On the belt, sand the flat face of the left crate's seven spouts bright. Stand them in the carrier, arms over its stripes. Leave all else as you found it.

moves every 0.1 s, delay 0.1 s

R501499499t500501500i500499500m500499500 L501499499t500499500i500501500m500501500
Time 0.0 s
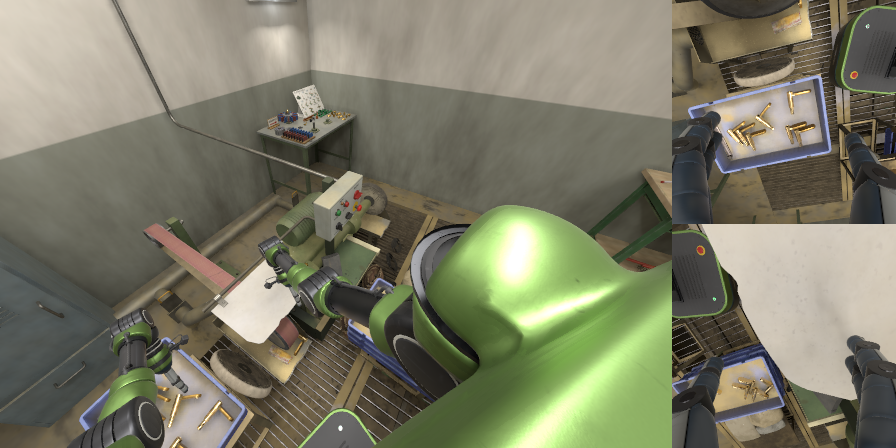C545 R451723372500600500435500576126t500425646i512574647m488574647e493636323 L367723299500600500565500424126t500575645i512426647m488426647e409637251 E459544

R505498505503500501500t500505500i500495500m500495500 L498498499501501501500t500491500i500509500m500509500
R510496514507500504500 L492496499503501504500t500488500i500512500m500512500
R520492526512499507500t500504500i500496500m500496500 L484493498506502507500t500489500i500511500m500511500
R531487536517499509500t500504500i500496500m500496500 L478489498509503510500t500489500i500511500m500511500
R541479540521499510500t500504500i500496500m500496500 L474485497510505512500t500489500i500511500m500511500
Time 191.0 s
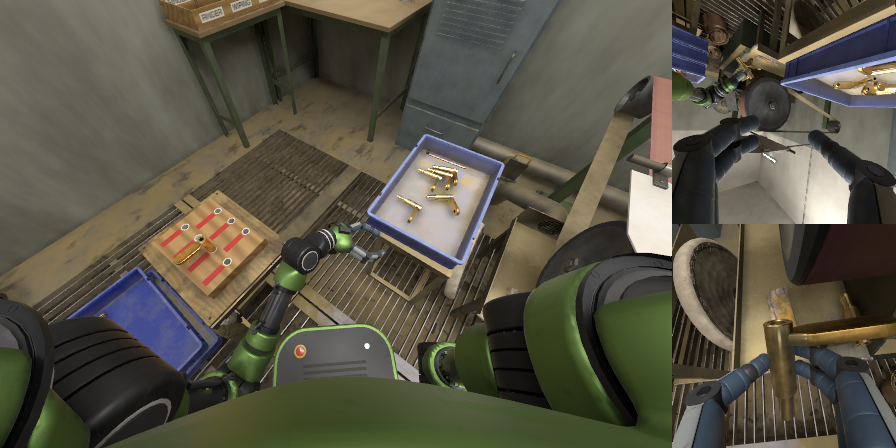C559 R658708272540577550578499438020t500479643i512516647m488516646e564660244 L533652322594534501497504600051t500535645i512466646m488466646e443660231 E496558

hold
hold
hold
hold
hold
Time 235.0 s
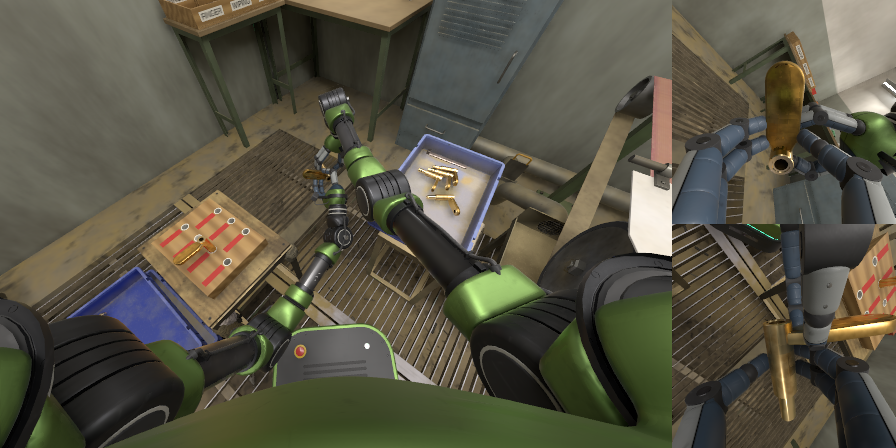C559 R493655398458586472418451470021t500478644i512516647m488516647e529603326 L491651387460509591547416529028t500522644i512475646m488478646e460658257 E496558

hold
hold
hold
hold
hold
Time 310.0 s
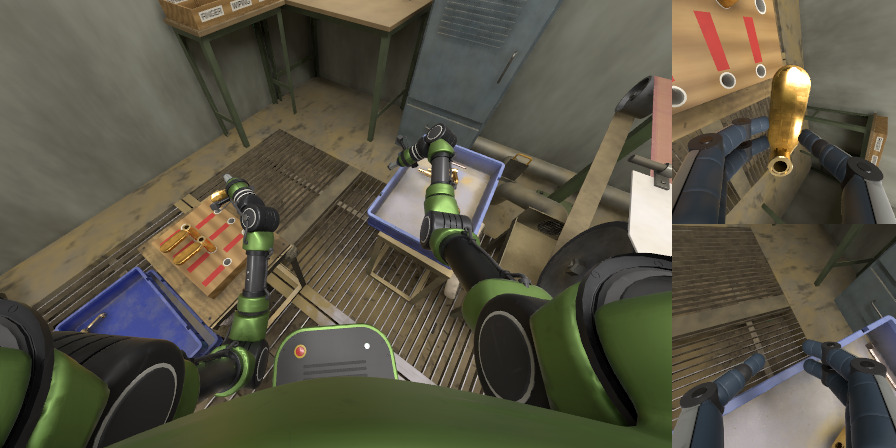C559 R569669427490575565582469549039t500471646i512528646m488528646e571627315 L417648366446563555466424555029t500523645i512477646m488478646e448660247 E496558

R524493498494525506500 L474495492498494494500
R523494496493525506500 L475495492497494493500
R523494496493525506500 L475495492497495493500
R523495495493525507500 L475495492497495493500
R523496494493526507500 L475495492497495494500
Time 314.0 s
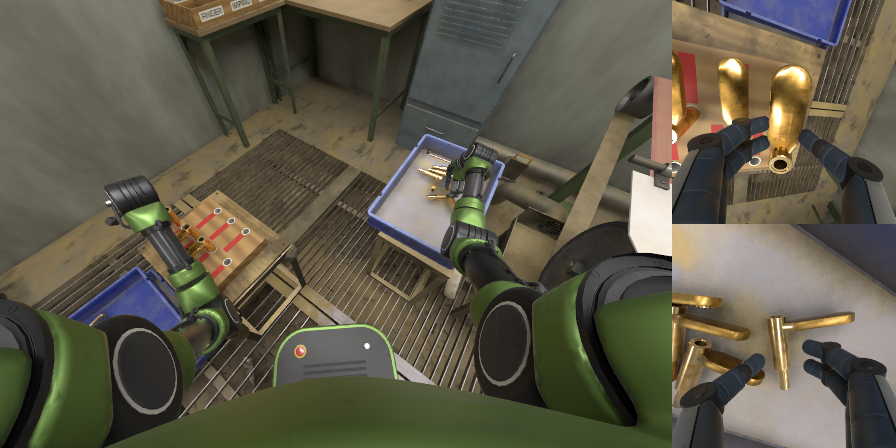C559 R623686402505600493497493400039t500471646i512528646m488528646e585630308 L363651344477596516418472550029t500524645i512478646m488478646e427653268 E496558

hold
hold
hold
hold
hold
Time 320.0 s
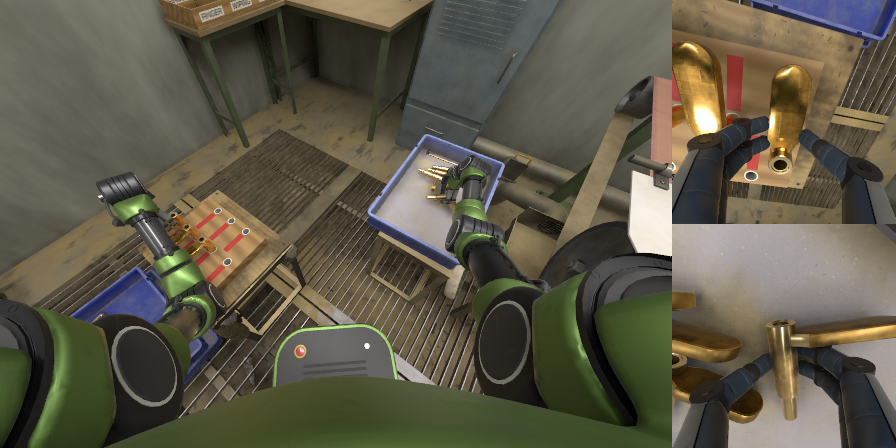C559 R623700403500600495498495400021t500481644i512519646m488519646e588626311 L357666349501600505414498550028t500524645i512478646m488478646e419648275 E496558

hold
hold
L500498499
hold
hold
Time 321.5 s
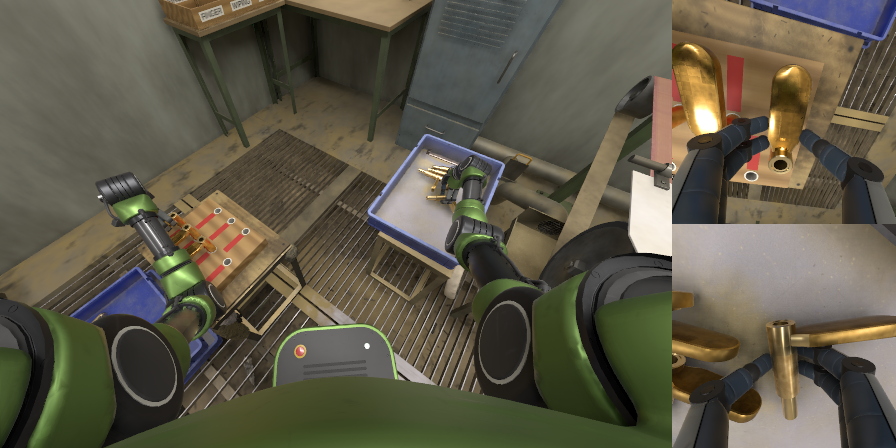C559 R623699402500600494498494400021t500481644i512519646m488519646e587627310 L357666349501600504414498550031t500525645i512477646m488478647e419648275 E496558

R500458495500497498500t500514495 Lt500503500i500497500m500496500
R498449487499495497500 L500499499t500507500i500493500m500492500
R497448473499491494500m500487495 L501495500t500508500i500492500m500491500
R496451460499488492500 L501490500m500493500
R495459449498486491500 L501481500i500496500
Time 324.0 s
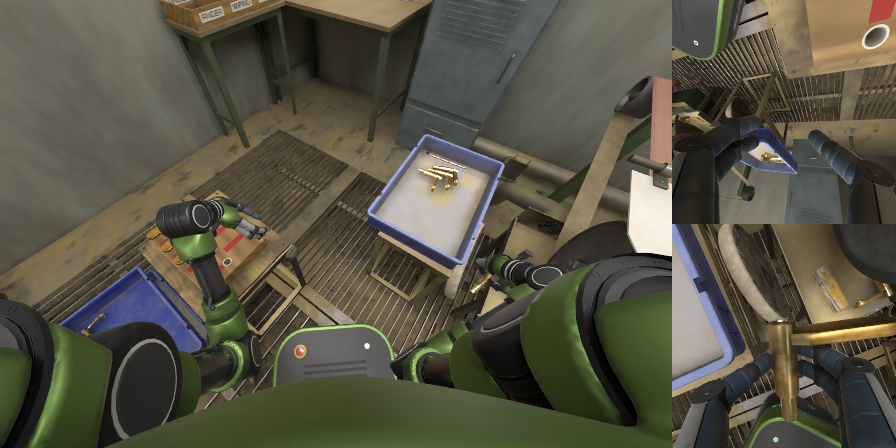C559 R623676302527594519560499420021t500481645i512519647m488519646e551660241 L446651338554581522449511585051t500535645i512466646m488467647e443660249 E496558

R523549466514490491500 L575502487505512485500
R526552471512490489500 L575502488506511485500
R527553473510489487500 L575502488506511485500
R529553474509489486500 L575501489506511484500
R531550473508490487500 L575501489506512484500
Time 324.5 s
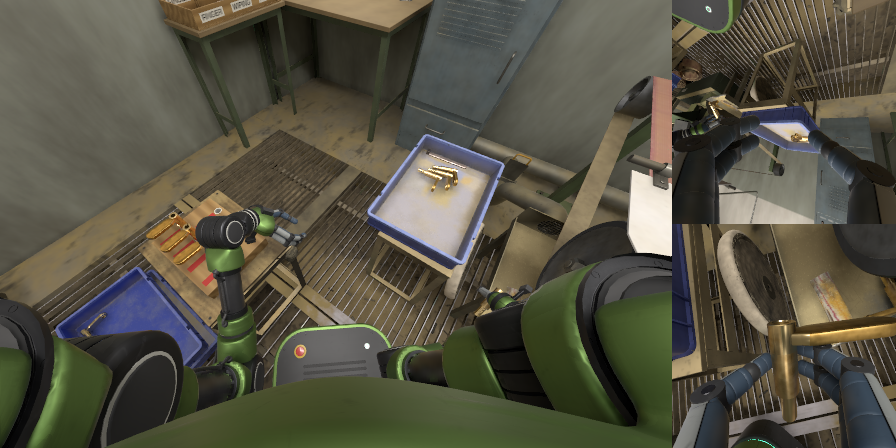C559 R632696290534585539571504430021t500481645i512519647m488519646e541659242 L476652333571568517465513593051t500535645i512466646m488467647e447661238 E496558

R537539471506492489500 L575501489506512484500
R542527469504494492500 L574501488506511485500
R544512469 L574501487506511485500
R541503472500498497500 L574501486506511485500
R535498476 L574501484507511485500
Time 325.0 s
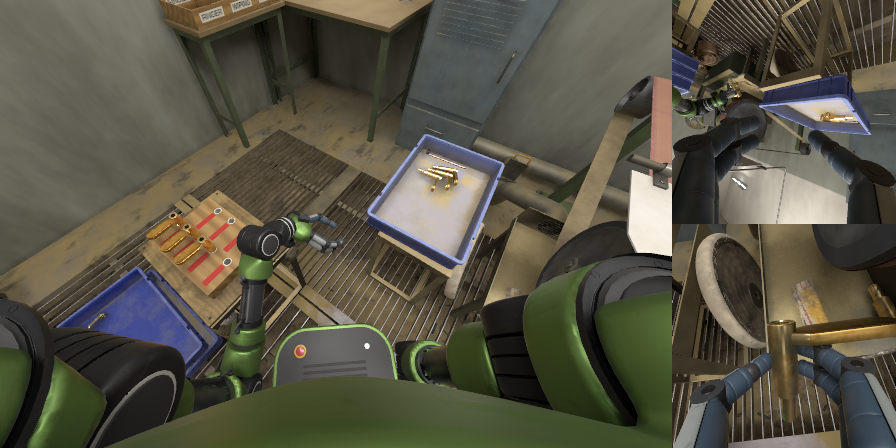C559 R647709279539578549577501437021t500481645i512520647m488519646e551660245 L505652329585552510482511598051t500535645i512466646m488467647e446660231 E496558

R528496481 L573501483507511486500
R522496485 L565501483507509487500
R516496489 L554500485505508489500
R510497492 L535500490504505492500
hold
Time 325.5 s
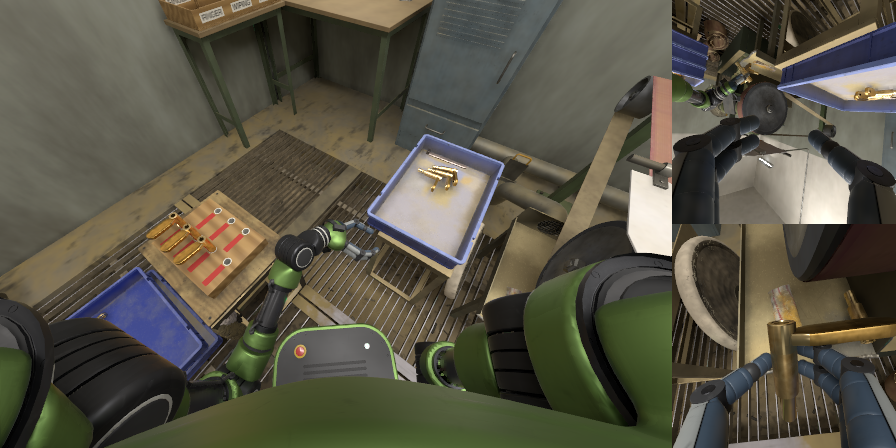C559 R657708273540578549578500437021t500481645i512519647m488519646e563660244 L530652323593537502496504600051t500535645i512466646m488467647e444660231 E496558

hold
hold
L500500499500500500500
hold
hold
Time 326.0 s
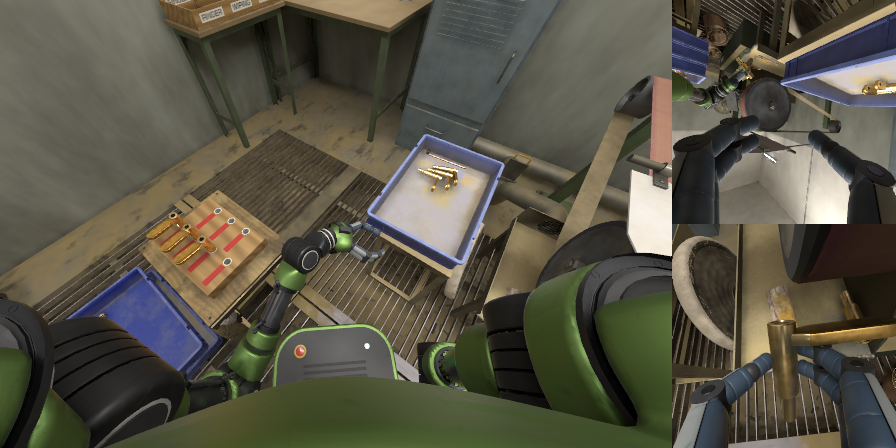C559 R658708272540578549578500437021t500481645i512519647m488519646e564660244 L533652322594535501498503600051t500535645i512466646m488467647e443660232 E496558

hold
Rt500521491i500479491m500481492
Rt500528486i500474488m500475489
Rt500528486
Rt500528486i500473488m500475489
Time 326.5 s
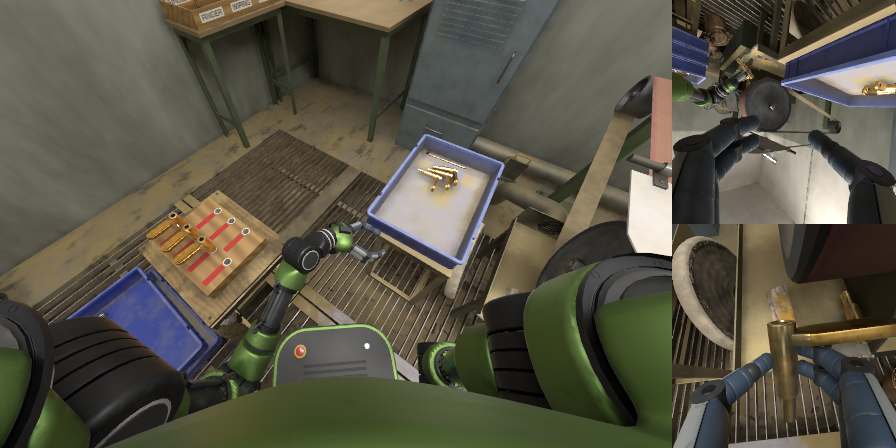C559 R658708272540578549578500437020t500482644i512519646m488519646e564660244 L533652322594535501498503600051t500535645i512466646m488467647e443660232 E496558

Ri500473487
hold
hold
hold
hold
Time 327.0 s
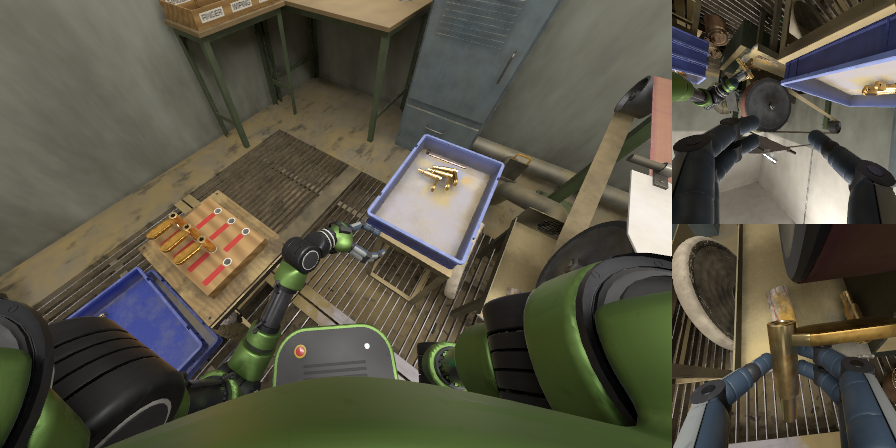C559 R658708272540578549578500437020t500482644i512519646m488519646e564660244 L533652322594535501498503600051t500535645i512466646m488467647e443660232 E496558

hold
hold
hold
hold
hold
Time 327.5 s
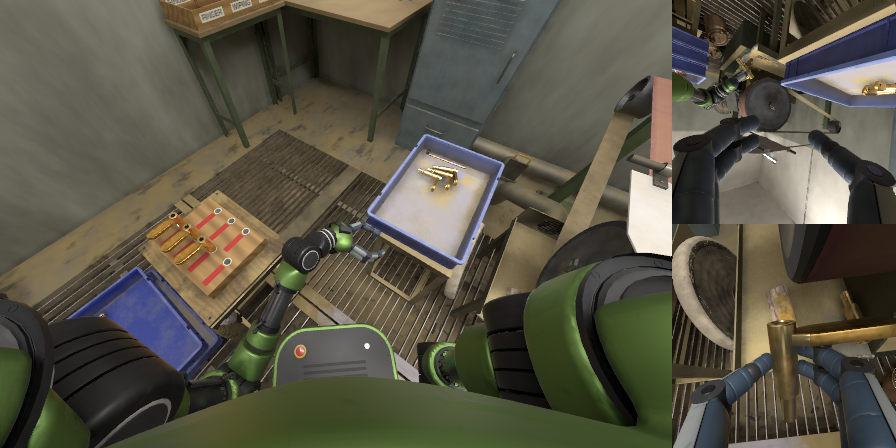C559 R658708272540578549578500437020t500482644i512519646m488519646e564660244 L533652322594535501498503600051t500535645i512466646m488467647e443660232 E496558

hold
hold
hold
hold
hold
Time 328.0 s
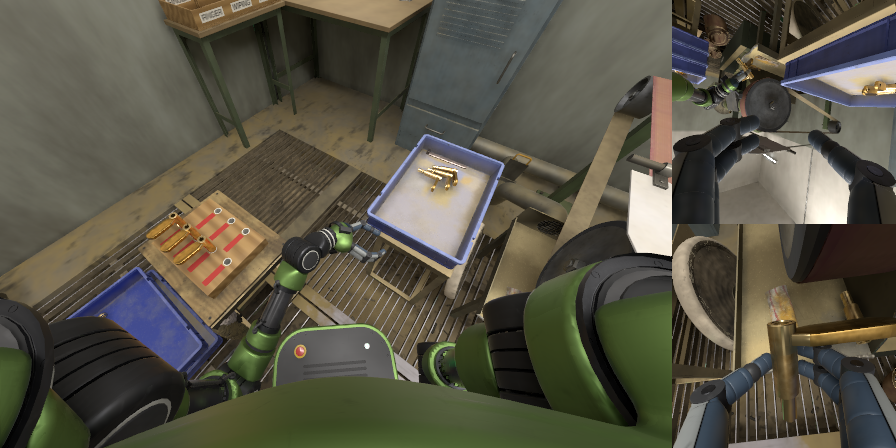C559 R658708272540578549578500437020t500482644i512519646m488519646e564660244 L533652322594535501498503600051t500535645i512466646m488467647e443660232 E496558

hold
R502492505502499497500
R505487510504498495500
R508483513
R508483513
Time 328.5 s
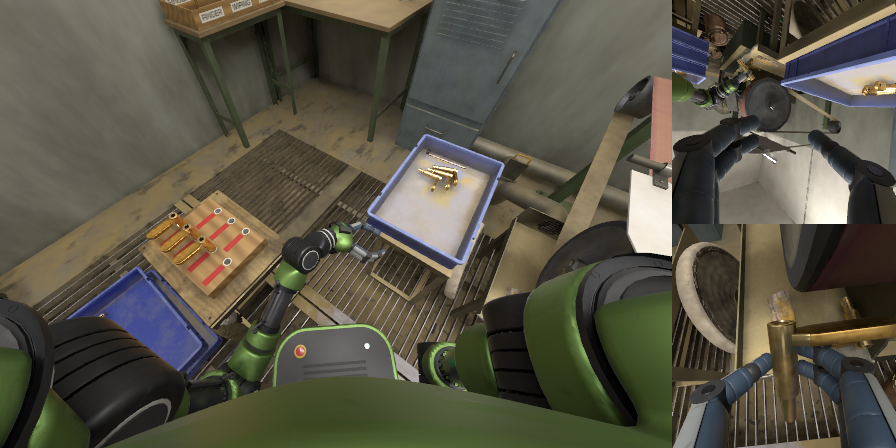C559 R659706274541576551578499438020t500482644i512519646m488519646e564660244 L533652322594535501498503600051t500535645i512466646m488467647e443660232 E496558

R507486511
R506488508
R504491506
R503492504
R501493502
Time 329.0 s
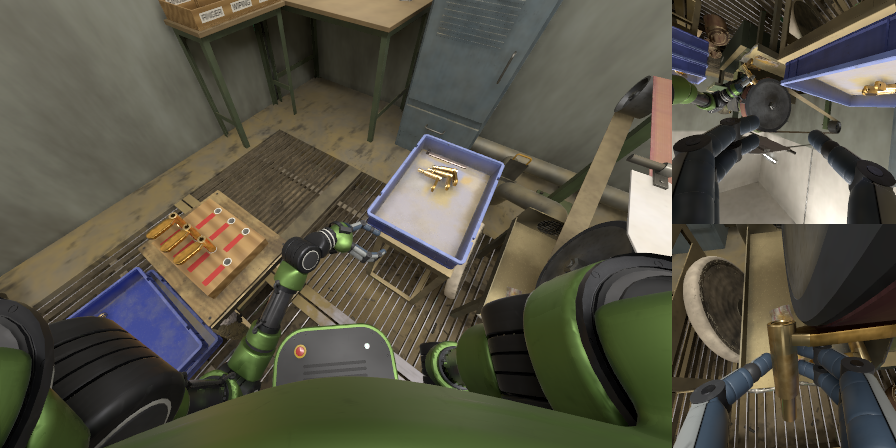C559 R662702278542574552579499438020t500482644i512519646m488519646e566660244 L533652322594535501498503600051t500535645i512466646m488467647e443660232 E496558

R500493500
hold
R500495499
hold
hold
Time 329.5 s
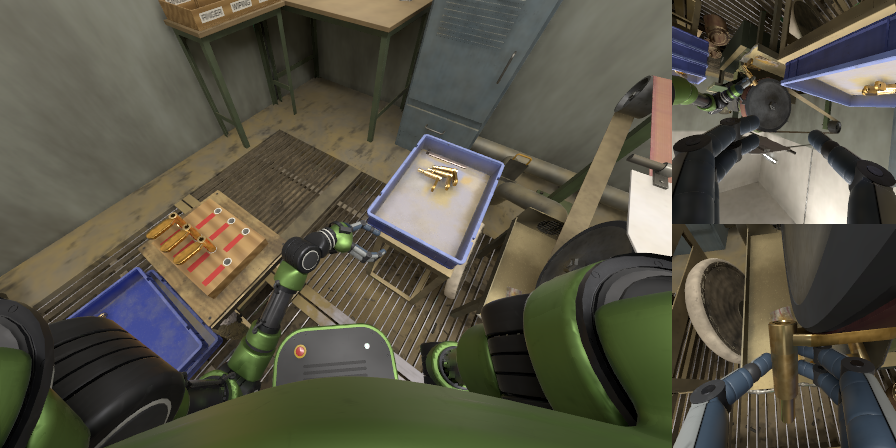C559 R662701278542575552579499438020t500482644i512519646m488518646e566660244 L533652322594535501498503600051t500535645i512466646m488467647e443660232 E496558

hold
hold
hold
hold
R500497501
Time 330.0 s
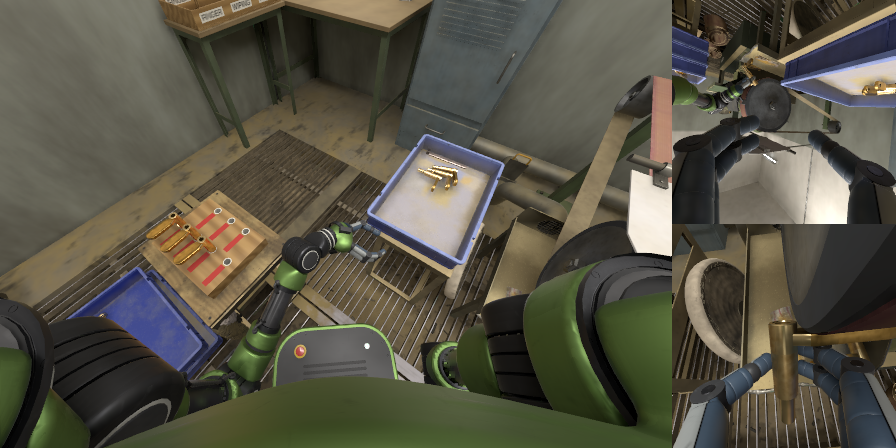C559 R662701278541575552579499438020t500482644i512519646m488518646e566660244 L533652322594535501498503600051t500535645i512466646m488467647e443660232 E496558

R500498501
R501498502
R501498502
hold
hold
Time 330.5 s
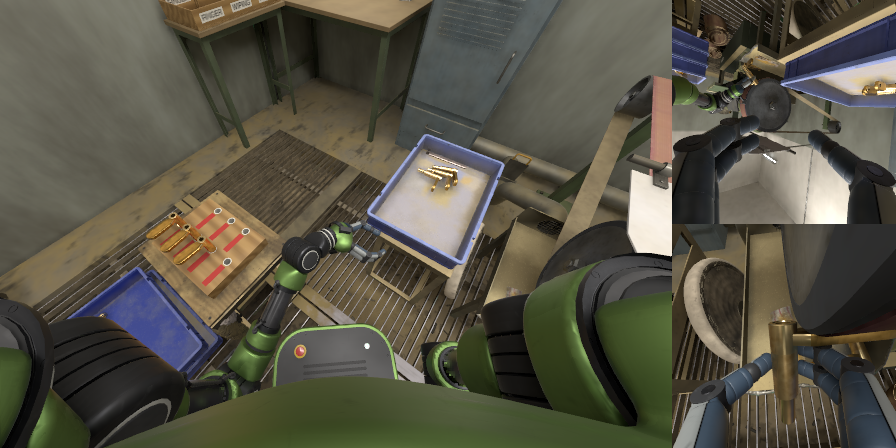C559 R662702279541575552578500438020t500482644i512519646m488518646e567660244 L533652322594535501498503600051t500535645i512466646m488467647e443660232 E496558

R500496500
hold
hold
hold
hold
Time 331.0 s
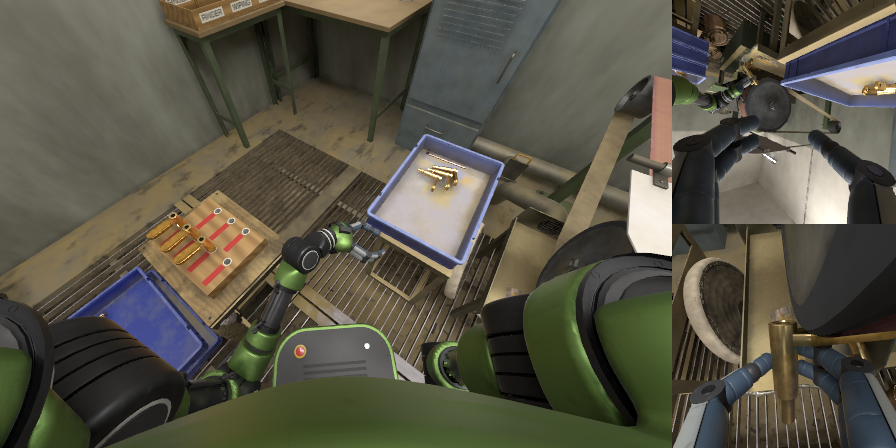C559 R662702279541575552578500438020t500482644i512519646m488518646e567660244 L533652322594535501498503600051t500535645i512466646m488467647e443660232 E496558

hold
hold
hold
hold
R500496500
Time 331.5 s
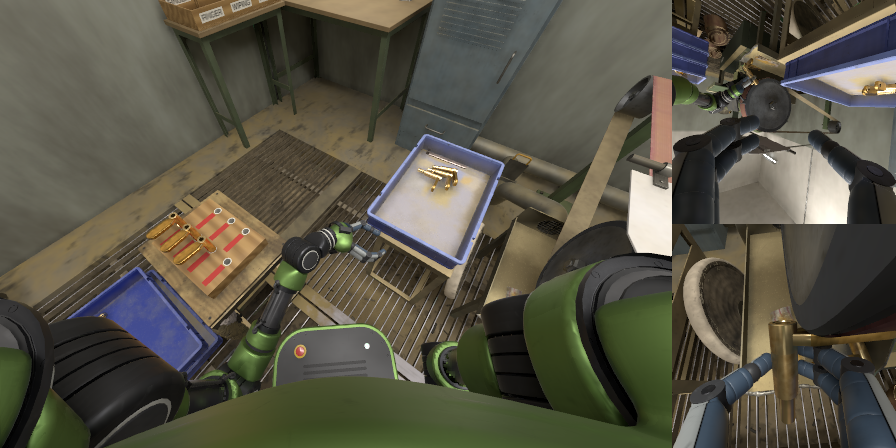C559 R662702279541575552578500438020t500482644i512519646m488518646e567660244 L533652322594535501498503600051t500535645i512466646m488467647e443660232 E496558

hold
Rt500527487i500472486
hold
hold
hold
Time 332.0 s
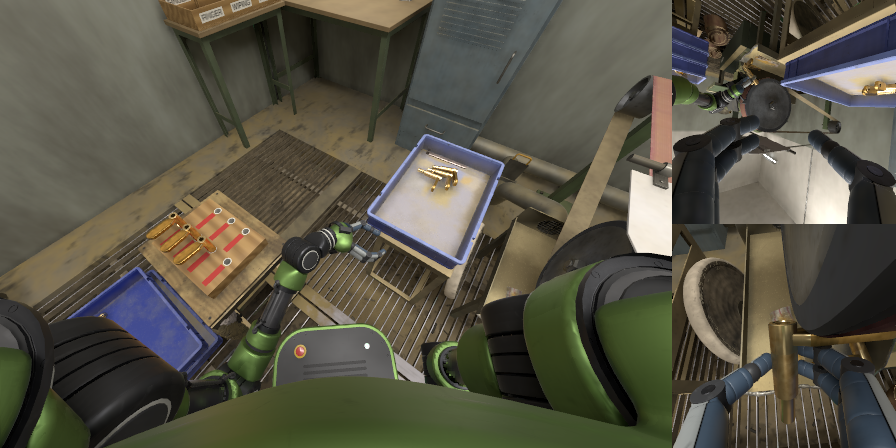C559 R662702279541575552578500438020t500482644i512519646m488518646e567660244 L533652322594535501498503600051t500535645i512466646m488467647e443660232 E496558

hold
hold
hold
hold
hold
